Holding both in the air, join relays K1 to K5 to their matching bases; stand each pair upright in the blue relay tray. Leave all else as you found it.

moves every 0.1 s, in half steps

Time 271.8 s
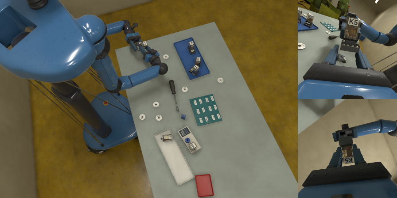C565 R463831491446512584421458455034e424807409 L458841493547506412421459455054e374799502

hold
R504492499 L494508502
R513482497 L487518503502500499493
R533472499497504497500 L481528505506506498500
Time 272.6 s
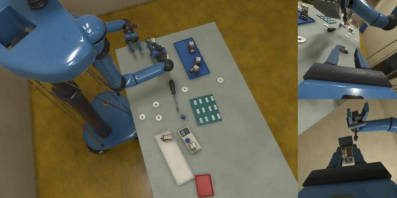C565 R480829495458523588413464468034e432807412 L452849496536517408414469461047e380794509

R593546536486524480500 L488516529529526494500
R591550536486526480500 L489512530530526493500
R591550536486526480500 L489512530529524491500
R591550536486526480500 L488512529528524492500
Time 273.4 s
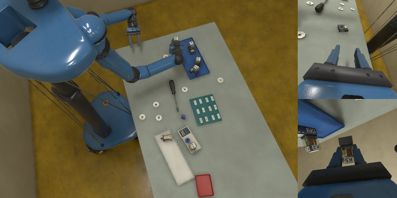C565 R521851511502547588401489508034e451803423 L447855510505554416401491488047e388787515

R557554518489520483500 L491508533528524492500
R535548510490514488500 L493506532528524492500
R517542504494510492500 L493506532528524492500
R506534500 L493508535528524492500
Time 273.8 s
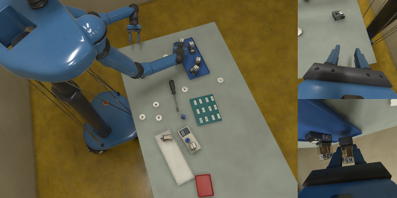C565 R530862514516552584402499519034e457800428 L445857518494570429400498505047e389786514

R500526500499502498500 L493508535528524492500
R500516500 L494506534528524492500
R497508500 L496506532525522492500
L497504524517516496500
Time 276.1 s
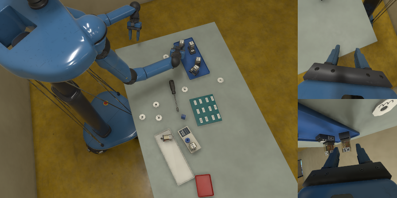C565 R526858505520554582403499525052e443806419 L444859528486586452404500528047e389788511

R416484440491524505500
R411494444492524506500
R410500445492526506500
R408500447492526506500
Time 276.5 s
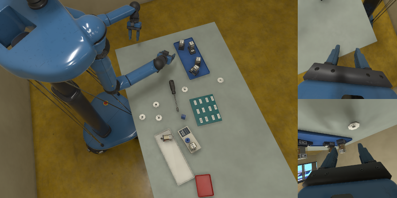C565 R505856490534561571411497545064e419807405 L443859528486586452404500528047e389788511

R408500447492524506500
R408500447491524505500
R409500448491524505500
R413500450492522506500
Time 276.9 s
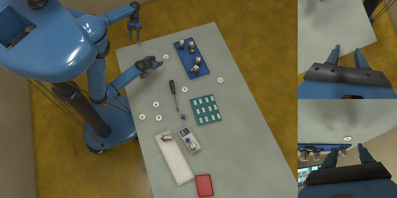C565 R485856478544568559421497561064e403802387 L444859528486586452404500528047e389788511

R420500452492522506500
R427500457492520506500
R432500460494518505500
R435504460494518505500
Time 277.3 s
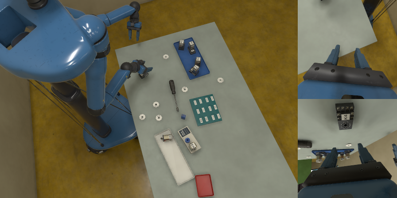C565 R468855467549573548431498573064e407795368 L444859528486586452404500528047e389788511

R438510461494518505500
R442512465495518504500
R459518477497514503500
R480524488497510503500
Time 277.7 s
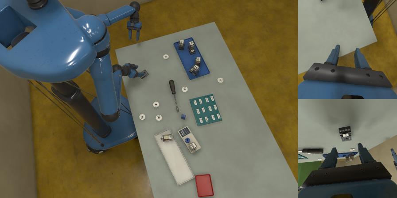C565 R456858460552575539440499580064e428792360 L444859528486586452404500528047e389788511

R492518496497506503500
hold
hold
hold
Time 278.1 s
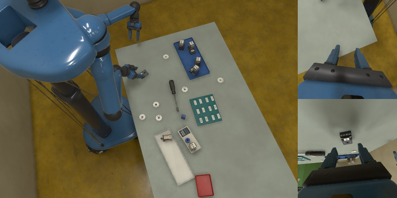C565 R455860459553576537443500582064e430793361 L444859528486586452404500528047e389788511

hold
hold
hold
hold
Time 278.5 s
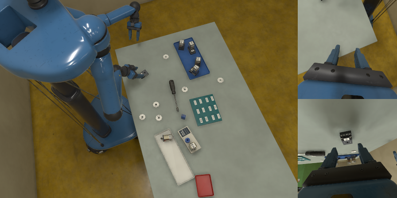C565 R455860459553577537443500582064e430793361 L444859528486586452404500528047e389788511

L500500500
hold
hold
R503512503
R507526505
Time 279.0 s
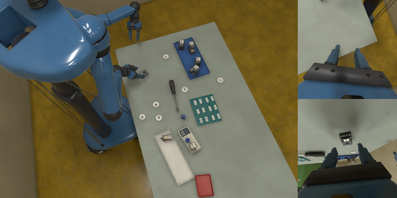C565 R456862460553577537443500582064e429793361 L444859528486586452404500528047e389788511

R512538508 L500500500
R513546510
R512540508
R510530505
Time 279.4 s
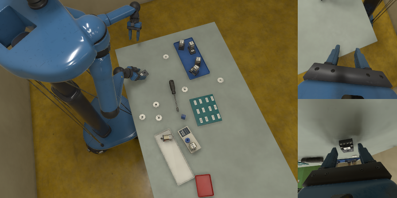C565 R459871462553577537443500582064e425796366 L444859528486586452404500528047e389788511

R505518503
R501510502
R500504500
hold
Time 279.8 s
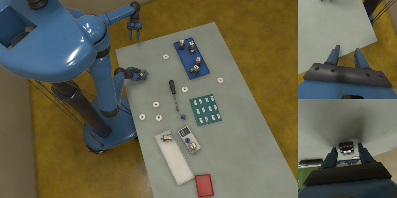C565 R459873462553577537443500582064e424797367 L444859528486586452404500528047e389788511

R500500500500502500460
R500500500500502500460
R500500500500500500460
hold
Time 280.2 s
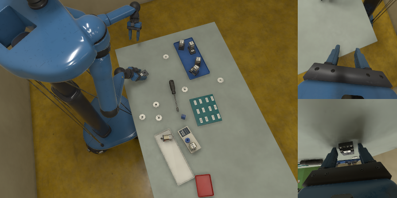C565 R459873462553576537443500582060e424797367 L444859528486586452404500528047e389788511

hold
R499500498500500500460
R499500498500500500460
hold
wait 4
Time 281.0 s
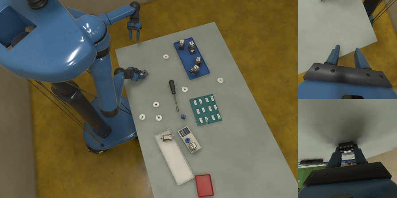C565 R459873462553576537443500582039e424797367 L444859528486586452404500528047e389788511

R500490500 L505494512503498497500
R501476502499500498500 L511488525508496494500
R505458506496496493500 L519478544514494488500
R510444512494494484500 L526468562520492486500
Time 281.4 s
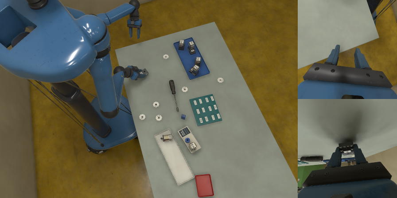C565 R459868463554576536442502582039e424796366 L446856533492590457403503525047e388788512

R519446526492490475500 L532460575523490483500
R528456539490488469500 L533460582523490481500
R532462544489486468500 L530462579523490481500
R533466545487486466500 L528464571520490483500
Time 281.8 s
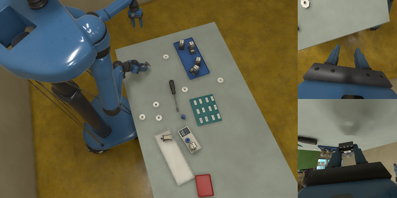C565 R465858470566566537437521575039e426799371 L453848551507596473403513519047e387787516

R534468547487486466500 L521472550515494487500
R533470548489486468500 L513482531510496494500
R533470548489488468500 L504492515506498498500
R533470548489486468500
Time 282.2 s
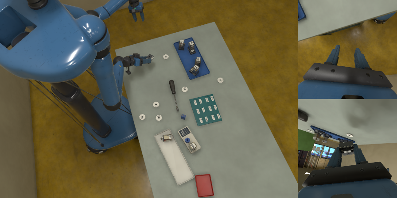C565 R472851481577551539438543566039e426803380 L456843559514597481403517517047e388786517

R533470548487486466500
R533470548487486466500
R531470549489486468500
R530472548489486468500
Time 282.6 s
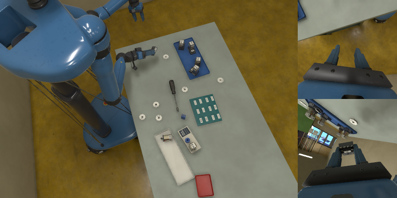C565 R480845492583534544445564554039e425805389 L456843559514597482403517517047e387786517

R530472548489486468500
R530470548489486468500
R528470549489486468500
R528472549489486468500
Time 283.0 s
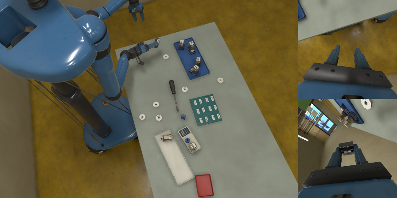C565 R486839503585517551459581542039e424807398 L456843559514597482403517517047e387786517

R528472549489486468500
R528470549489486468500
R528470549489486468500
R528472549489486468500
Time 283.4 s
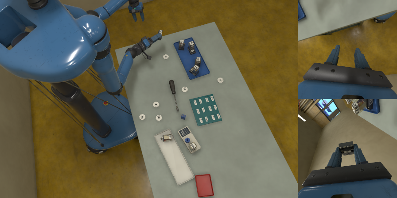C565 R493832515581500559477592531039e425807407 L456843559514597482403517517047e387786517

R527474548489488468500
R523476543490488472500
R516480531493490480500
R510488521494494487500
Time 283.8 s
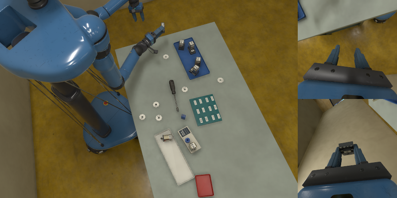C565 R498827524574489566494597523039e428807414 L456844559514597482403517517047e387786517

hold
R501496502500500497500
hold
hold
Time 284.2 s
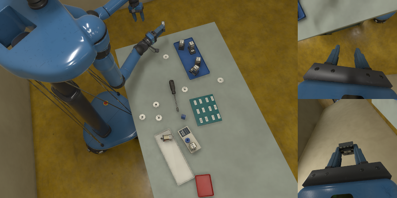C565 R499827525573487567497598522039e428807416 L456843559514597482403517517047e387786517

hold
hold
R499498498
hold
hold
R500498500
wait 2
B499500497
B497497487
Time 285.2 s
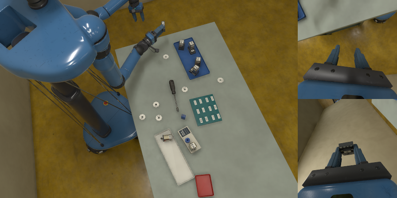C565 R499826525573487567497598522039e428807415 L456844559514597481403517518047e388786517

B493494474
B489490462
B486488451
B484486441
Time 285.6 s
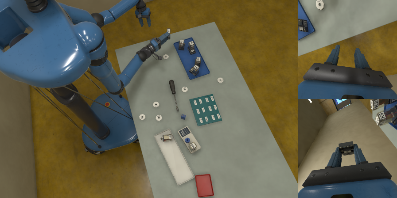C565 R509826505580487558500598522039e426807403 L470844543512597480406517528047e398786509

B481484433
B480483429
B479483428
B480484428
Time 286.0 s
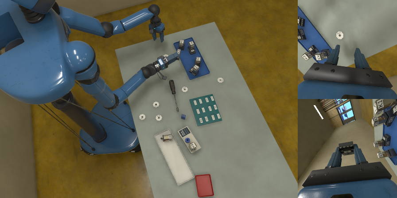C565 R520826467590487542504598522039e419807381 L490844512507597478413517545047e414786490

B481484432
B483485438
B485487446
B488490456
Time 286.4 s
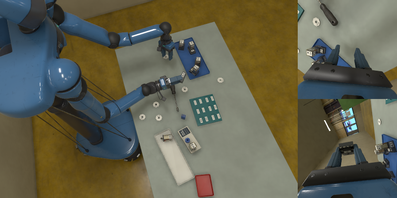C565 R524826421597487521509598520039e409807362 L504843472502597478425517564047e424786471

B491493468
B495496482
L501502504498500499500 B499498492
B503497490
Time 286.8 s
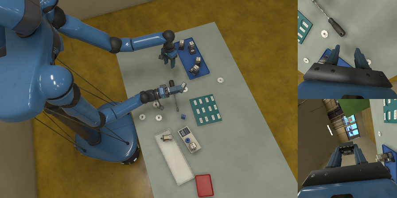C565 R523826408598487515510598520039e404807357 L507843460501597477429517568047e427786464

B506494478
L503500497 B510491465
B512488453
B514485443
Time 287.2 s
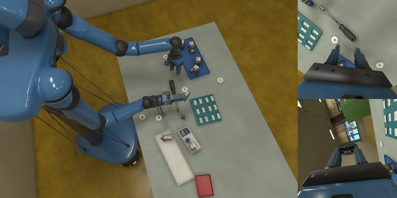C565 R528826390599487504512598518039e405807350 L517843443499597476437518575047e438786455

B516482436
B518481431
B518481427
B517481427
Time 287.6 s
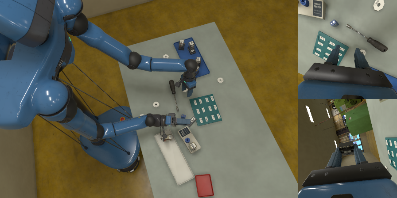C565 R532826349598487483515598515039e403807337 L533844403494597477454517587047e458786432

B517482431
B516483435
B514485442
B511488453
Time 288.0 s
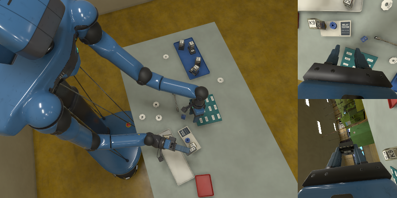C565 R528827311593487464518598512039e398807325 L539844364489597479472517595047e471786407

B509491464
B506494477
B503498490
hold
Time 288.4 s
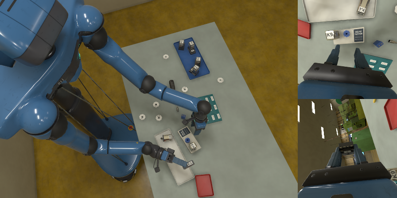C565 R524827297590487457519598511039e396807321 L539844349488597480479517596047e475786397

hold
hold
hold
hold
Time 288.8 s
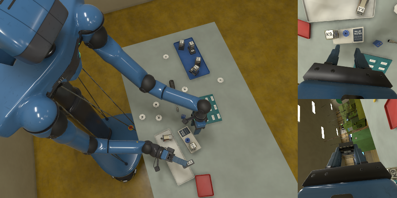C565 R524826298590487457519598511039e396807321 L539843350488597480479517596047e475786397

R491498499497504499500 L484496497501502504500
R478494503496510499500 L463492497503504510500
R459488505493518498500 L436492496506506517500
R445484505490526495500 L411498491507510523500
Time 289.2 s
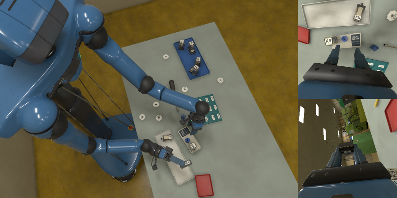C565 R519825298586485451521598506039e393807321 L531842349480597483481514597047e472788397

R435482506487532494500 L400520490509512527500
R432482505487532494500 L405542491509512529500
R434484505488532495500 L418560493509510529500
R441484505488530495500 L436566496509510527500
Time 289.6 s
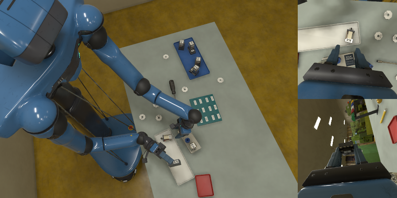C565 R506822299573478436524597494039e389807321 L512849347462592490487505599047e467790395

R458486505491522497500 L460550498506508519500
R474492504493514498500 L479530499504504511500
R486496502 L494514500
L498504501
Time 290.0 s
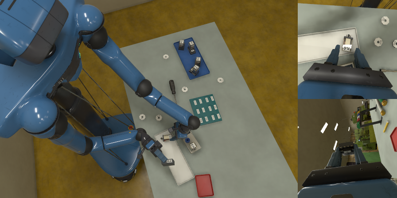C565 R498820300563472427524596484039e389807321 L505859346450587496491499600047e470787392

hold
R500498500
hold
hold
L497512499
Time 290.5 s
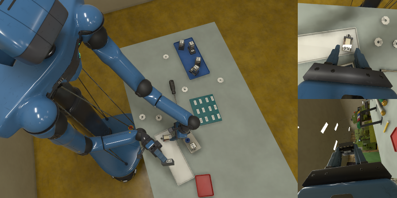C565 R497820300563472428524596484039e389807321 L505859346451587496491500600047e470787392

L493526498499502503500
L489538499
L489544499
L487542500
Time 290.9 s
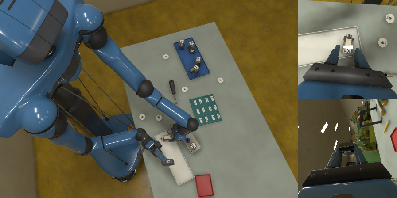C565 R497820300563472428524596484039e389807321 L502867346449586496492500600047e472785390

L491530499
L496520499
L496510499
L497504499
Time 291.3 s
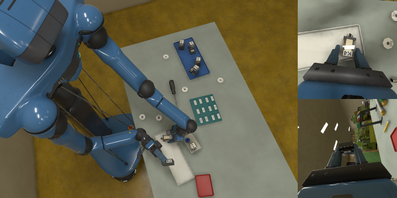C565 R497820300563472428524596484039e389807321 L501872346449586496492500600047e473783388

hold
hold
L500498500499500498460
L500498500500500500460
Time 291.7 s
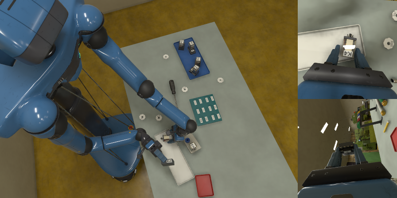C565 R497820300563472428524596484039e389807321 L501872346450587496492500600047e473784389

L500500500500500500460
hold
hold
L500498500500500500465
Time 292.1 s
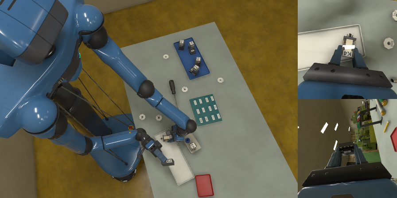C565 R497820300563472428524596484039e389807321 L501872346450586496492500600035e473783388

hold
hold
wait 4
L500490500
R499498498 L500476500500498500500
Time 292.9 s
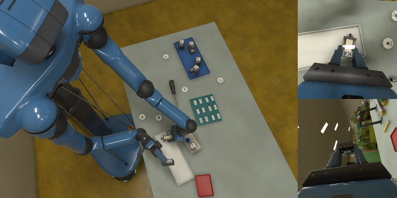C565 R498820300563472428524596484039e389807321 L501871345450587496492500600034e472784389

R501494489 L501456502500494500500
R501488477 L501438504498488501500
R503478459 L506438511496478499500
R513470449 L514448518494468500500
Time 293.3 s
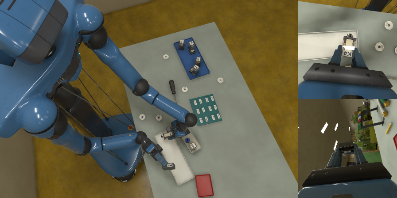C565 R498817294563472428524596484039e387807321 L502860346452587489482502598034e465792396

R537478478 L521456525492464501500
R559492519 L524460530491462499500
R563506553 L528462533491462499500
R556516568 L530464534492464501500
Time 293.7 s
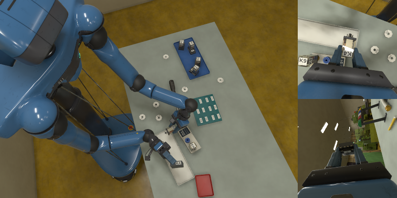C565 R510816298563472427524596484039e398807323 L508849354460586469452509587034e460797405

R546520571500500500500 L531466536492464501500
R537518564 L528466535493464498500
R526512546 L528468535493464498500
R515506527 L530466534493464498500
